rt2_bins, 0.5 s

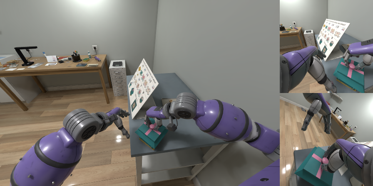R 438 -190 110, 1 1 -100, 86 50 1, 18, tips 16 29 124, 23 62 125, 7 61 125, -10 43 56. L 464 -72 147, -12 -52 -85, -98 22 0, 96, tips 15 12 123, 21 -105 124, 4 -106 126, -13 -107 122. Base. Camera 170 -29 543, 76 -27 -60, -34 -94 0

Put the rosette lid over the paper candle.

0 128 128 128 128 128 128 142 128 107 131 129 145 130 128 143 130 128 127 133 128 128 128 128 128 128 0 128 128 128 128 128 128 128 128 128 128 128 128 128 128 128
